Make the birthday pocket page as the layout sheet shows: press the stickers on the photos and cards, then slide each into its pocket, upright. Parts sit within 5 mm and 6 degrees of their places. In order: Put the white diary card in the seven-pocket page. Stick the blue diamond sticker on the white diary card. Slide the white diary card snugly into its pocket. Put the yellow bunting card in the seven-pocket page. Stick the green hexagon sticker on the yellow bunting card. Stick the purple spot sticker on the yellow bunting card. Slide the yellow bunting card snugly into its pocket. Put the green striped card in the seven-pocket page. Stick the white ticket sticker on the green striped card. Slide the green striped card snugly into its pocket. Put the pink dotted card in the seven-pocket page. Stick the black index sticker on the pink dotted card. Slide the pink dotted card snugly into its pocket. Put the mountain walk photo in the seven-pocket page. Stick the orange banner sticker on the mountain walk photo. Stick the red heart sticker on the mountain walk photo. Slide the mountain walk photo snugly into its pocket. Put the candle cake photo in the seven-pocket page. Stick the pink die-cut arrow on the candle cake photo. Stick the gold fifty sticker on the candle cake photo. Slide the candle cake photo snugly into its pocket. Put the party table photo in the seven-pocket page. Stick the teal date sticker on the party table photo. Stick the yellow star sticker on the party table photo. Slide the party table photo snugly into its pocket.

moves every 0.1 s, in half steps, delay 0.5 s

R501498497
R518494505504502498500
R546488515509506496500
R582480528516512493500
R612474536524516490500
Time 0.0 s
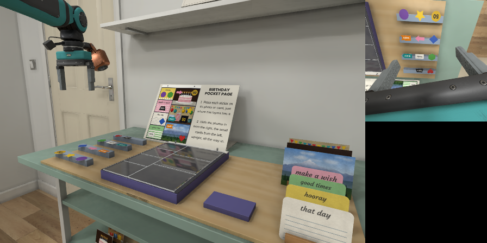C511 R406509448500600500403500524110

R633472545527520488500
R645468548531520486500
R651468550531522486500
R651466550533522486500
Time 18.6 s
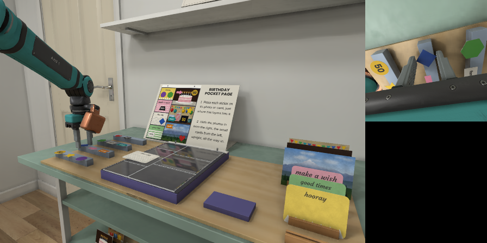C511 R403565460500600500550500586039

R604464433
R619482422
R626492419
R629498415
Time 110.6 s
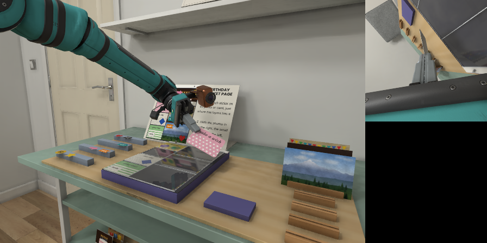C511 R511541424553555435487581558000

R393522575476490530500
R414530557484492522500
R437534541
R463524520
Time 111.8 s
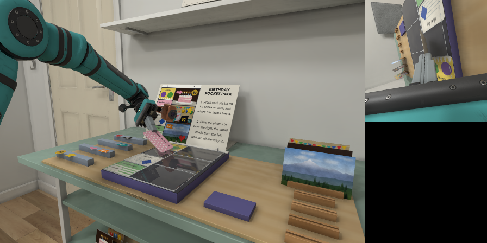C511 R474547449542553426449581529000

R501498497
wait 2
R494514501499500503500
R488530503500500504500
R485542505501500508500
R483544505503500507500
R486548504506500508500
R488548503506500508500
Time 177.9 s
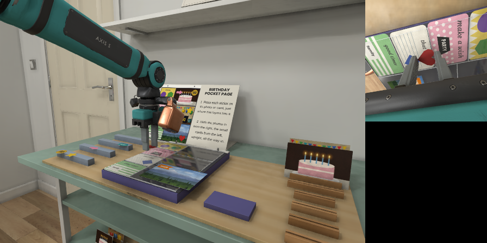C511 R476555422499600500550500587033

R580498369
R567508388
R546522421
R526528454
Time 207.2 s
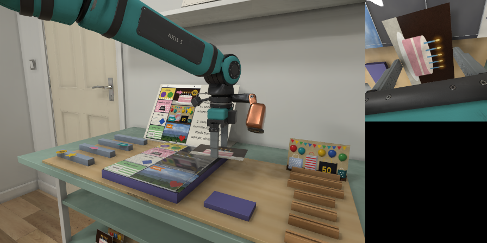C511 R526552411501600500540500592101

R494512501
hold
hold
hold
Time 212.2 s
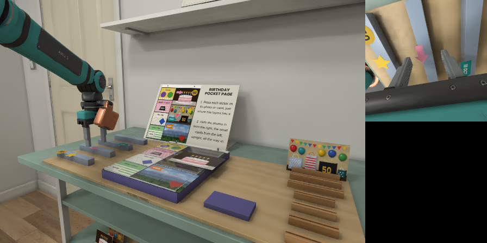C511 R418561453501600500550500586058

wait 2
R499508498
R501516497503500501500
R501522497
R502522499
hold
R499508498
R499502498
hold
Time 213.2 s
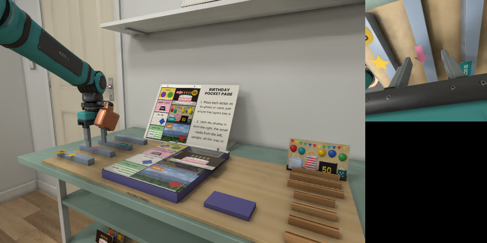C511 R418562453500600500550500586058

R499498498500500500497
hold
hold
R501498497500500500497
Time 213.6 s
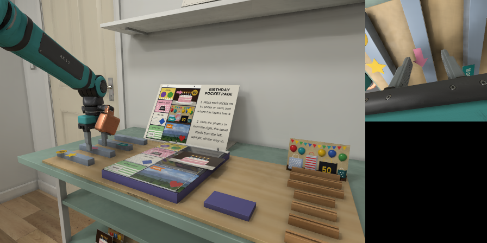C511 R418565454500600501550500586058

hold
R501498497500500500497
hold
R500498500500500500497
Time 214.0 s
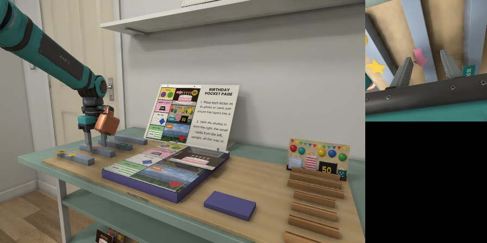C511 R418565453500600500550500586055

hold
R500496500500500500497
hold
R499498498500500500497
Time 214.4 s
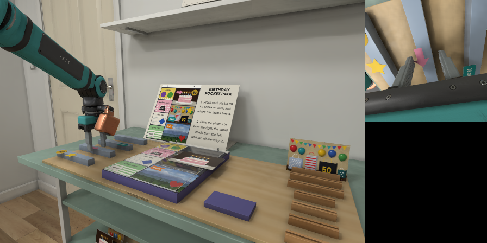C511 R418565453500600500550500586049

R499498498
R499498498500500500497
hold
R501498497501500502497
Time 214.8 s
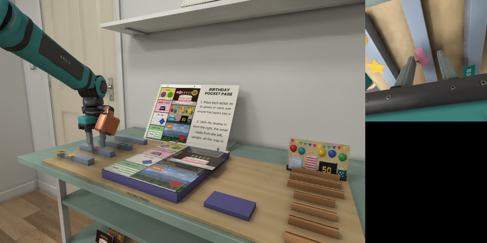C511 R418565453500600500550500586043

hold
R501498497500500500497
hold
R499498498502500499497
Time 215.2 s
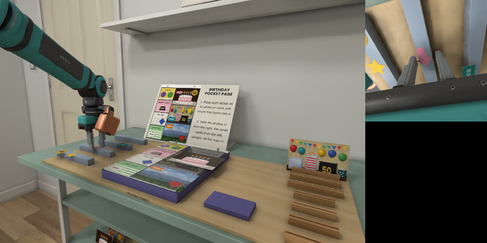C511 R418565454500600500550500586037

R499494498
R499478498500500500497
R505458498500500500500
R533444490
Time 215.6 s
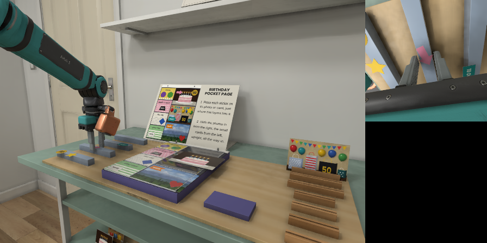C511 R418565453500600500550500586031

R566442480
R602456469
R626474463
R639490459
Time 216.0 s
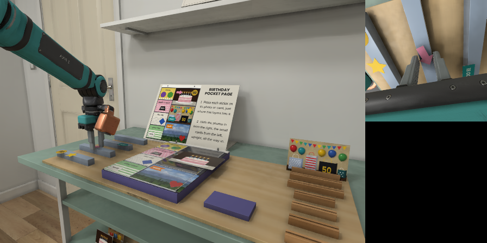C511 R418564453500600501550500586028

R645496457
R647498456
R648498455
R648498455
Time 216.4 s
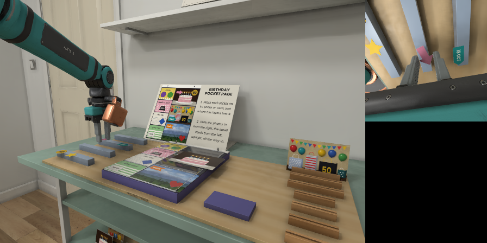C511 R428556451499600501550500586028

R648498455
R648498455
R648498455
R648500455
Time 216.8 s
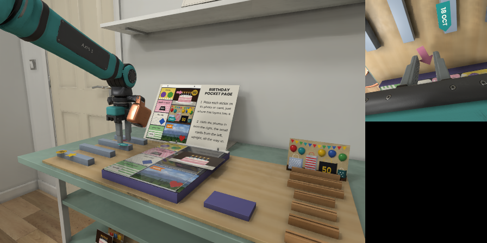C511 R450555445499600501550500586028

R647500456
R641502458
R631506460
R598516470
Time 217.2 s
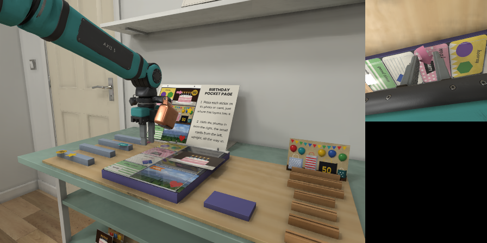C511 R473555439499600501550500586028

R564530481
R531526491
hold
hold
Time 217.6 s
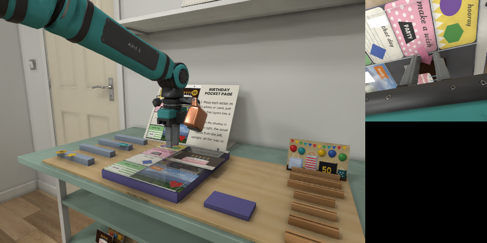C511 R495556432499600501550500586028

hold
hold
hold
hold
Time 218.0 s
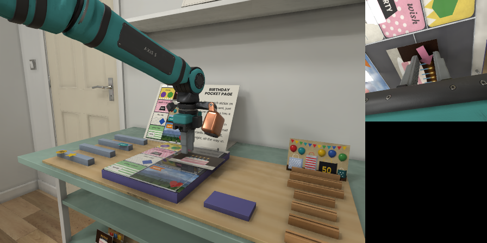C511 R505560430499600501550500586028

hold
R496496500
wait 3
R497498499
hold
hold
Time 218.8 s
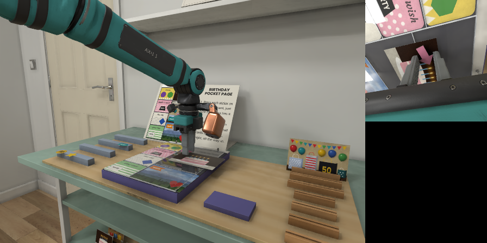C511 R506560429500600501550500586028

R499500498500514500500
R498500496500528500500
R500502496500540500500
R500502496499542498500
R500504496499532498500
R499506498
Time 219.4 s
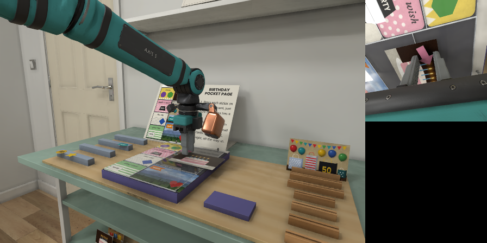C511 R505560430500600501551500586028

hold
R497502499500502500504
hold
hold
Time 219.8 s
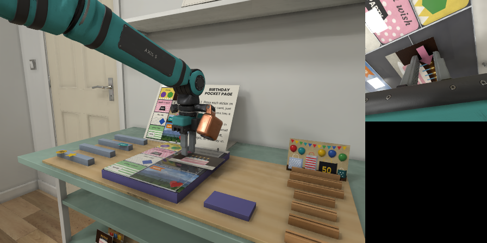C511 R506561429500600500566500575028

R497494499
R497492499
R499490498
R497492499500500500468
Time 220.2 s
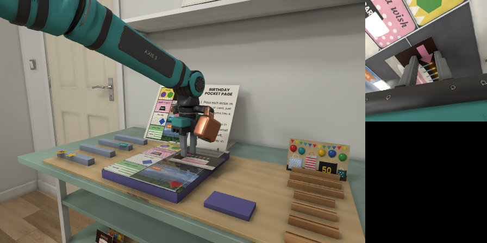C511 R506562429500600500570500571032

R496494500
R493498503
R493500503
R493502503
R496506500
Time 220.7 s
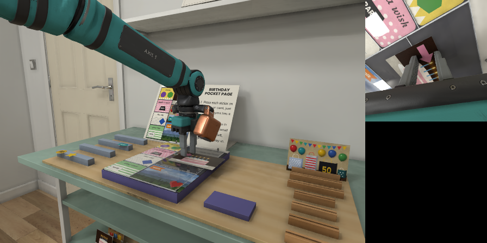C511 R506561429500600500570500571032

R497508499
R497506499
hold
hold
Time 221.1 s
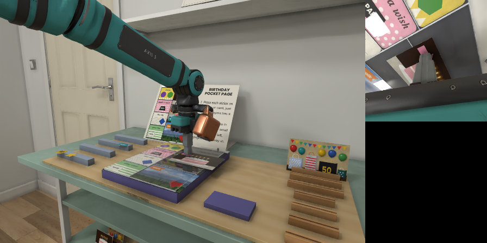C511 R505561430500600500570500571000

R478484501500498500500
R456466504500496500500
R416462508500494500500
R383468512500492500540
R360484513500492500540
R348492516500490500540
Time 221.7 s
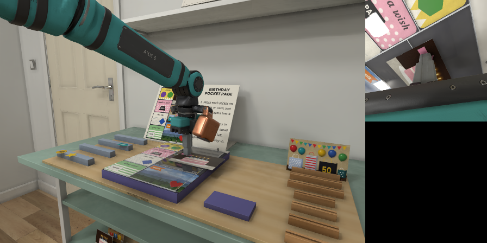C511 R505562430500600500570500571000

R345496515500490500540
R343496516501490502500
R343496516501490502500
R343498516501490502500
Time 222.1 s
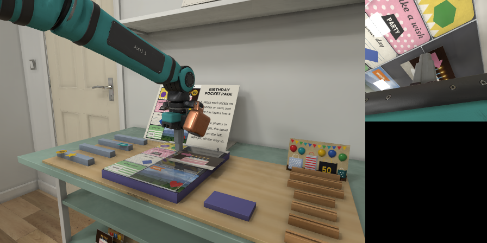C511 R495558431500600500568500573000

R343498516501490502500
R343498516501490502500
R343498516501490502500
R341498517501490502500
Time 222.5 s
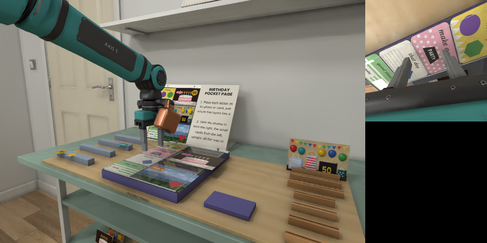C511 R473557433501600500564500576061

R341498517501490502500
R343498516501490502500
R343498514501490502500
R343498516501490502500
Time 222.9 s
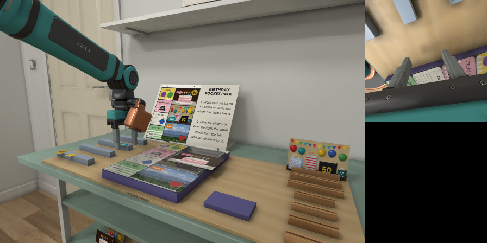C511 R449557436501600500561500580061

R348498516499490503500
R358500514499492503500
R389512511499494503500
R424522507501496502500
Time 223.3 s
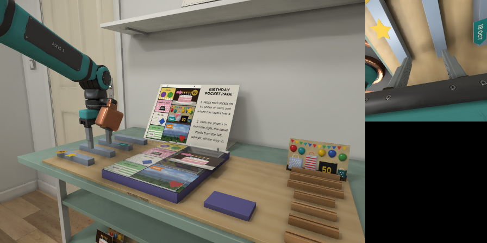C511 R425557438501600500556499583061

R460522502
hold
R493504499
hold
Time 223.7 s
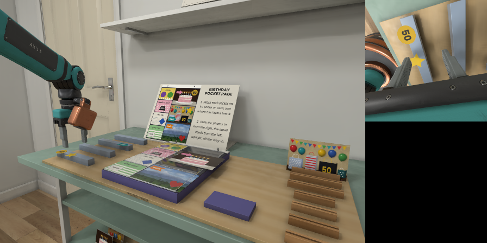C511 R402557441501600500552500585061

hold
hold
hold
hold
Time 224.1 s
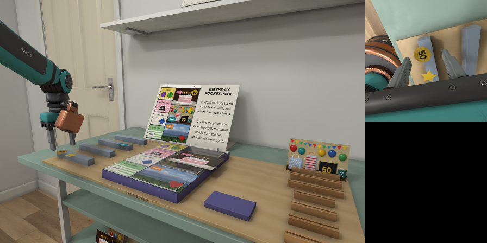C511 R392560442500600500551500586061

R502498499
R504498498
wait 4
R502506499
R502514499499498498500
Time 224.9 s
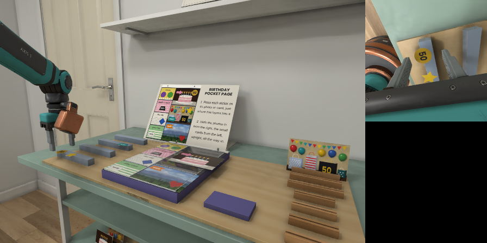C511 R392561442500600500551500586061

R502520499
R500520500
R500514500
hold
hold
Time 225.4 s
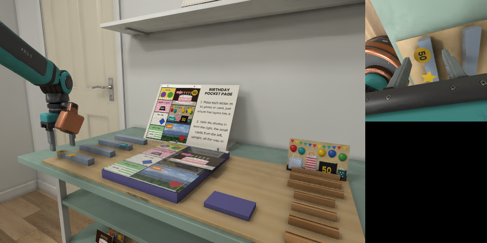C511 R392561442500600500551500586061

hold
R501498497500500500497
hold
R501498497500500500497
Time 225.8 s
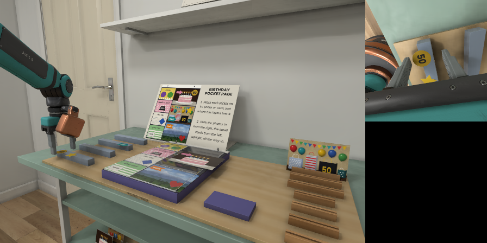C511 R393564442501600500550500587061

hold
R501498497500500500497
hold
R502498499500500500497
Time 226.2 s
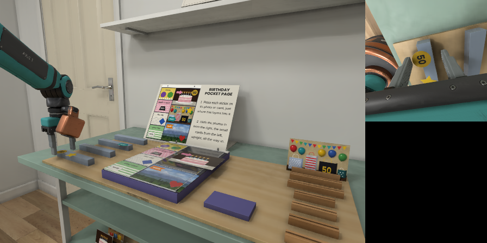C511 R393565442501600500550500587058

hold
R500498500501500502497
hold
R499498498500500500497
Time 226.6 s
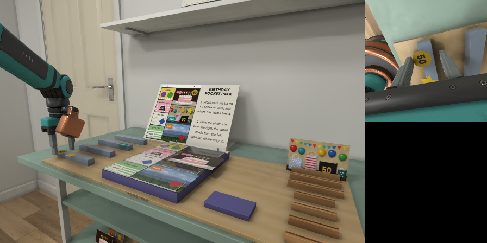C511 R393565442501600500550500587052

hold
R501498497500500500497
hold
R501498497500500500497
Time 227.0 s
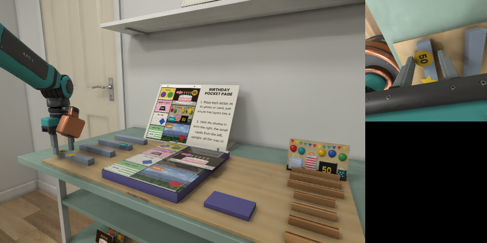C511 R393565442500600500550500587046

hold
R499496498500500500497
hold
R500486500500500500497
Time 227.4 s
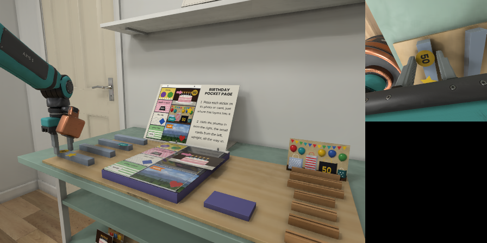C511 R393565442500600500550500587040

R501470497
R517452495
R547440488
R584444483
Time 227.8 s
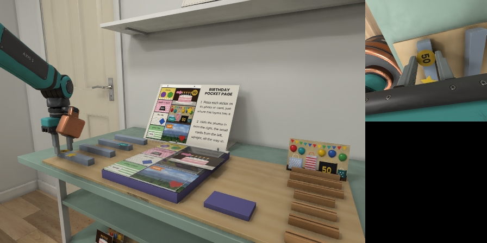C511 R393565442500600499550500587036

R615460478
R635480474
R645492472
R648496470
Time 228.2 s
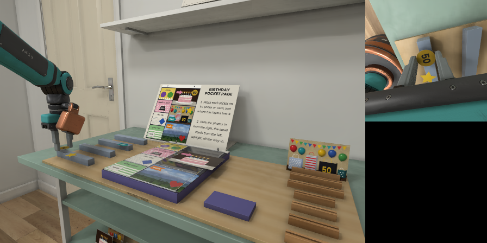C511 R393561442500600499550500587035

R650498469
R650498469
R650498469
R651498471
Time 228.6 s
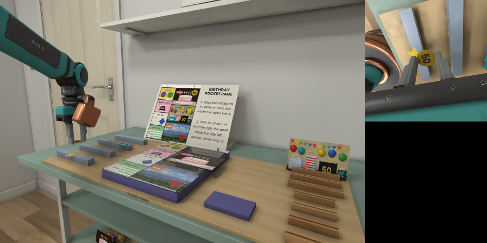C511 R410555439500600500550501587035

R651498471
R651500471
R650498469
R650498469
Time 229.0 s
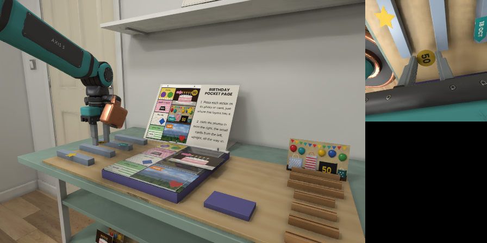C511 R433555435499600500550501587035

R650498469
R651498471
R650498469
R651498471
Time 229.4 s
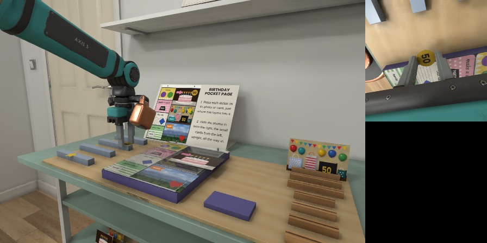C511 R456554431499600500550501587035

R650500469
R649498472
R649500472
R647500473
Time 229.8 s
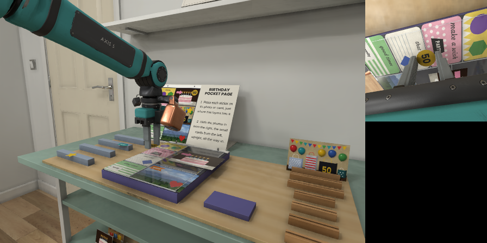C511 R479554427499600500550501587035

R641502473
R619510477
R580524483
R545528489
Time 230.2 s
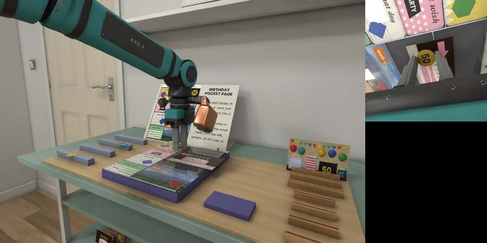C511 R502554423500600500550501587035

R518522496
hold
hold
R499498498
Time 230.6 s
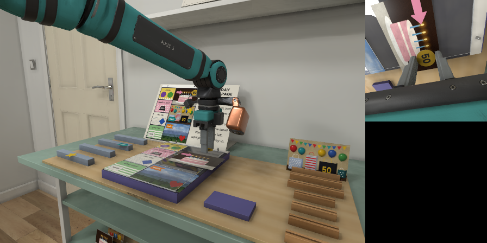C511 R523555419500600500550501587035

hold
hold
hold
hold
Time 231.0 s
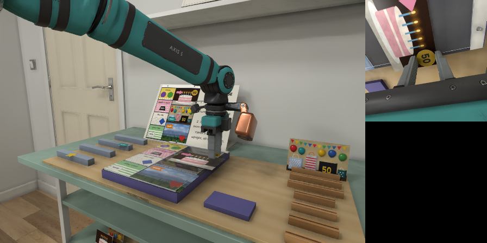C511 R527559419500600499550501587035

R496496500
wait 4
R498504495503502501500
R498510490
R498514490
